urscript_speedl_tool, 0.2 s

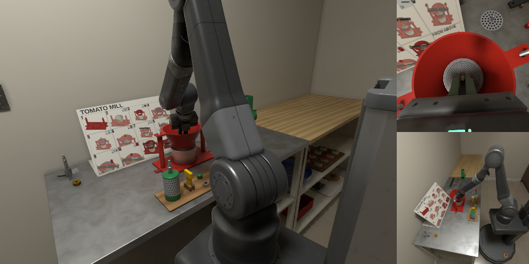R -85 348 860, -14 90 41, 94 0 33, 11. Base. Camera 475, -2 36 93, 100 4 0

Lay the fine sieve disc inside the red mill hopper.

speedl(in_tool([-0.009, 0.001, 0.021, 0.00, 0.00, 0.00]), a=5)
rq_move(255)
set_base([0.000, 0.000, 0.00])
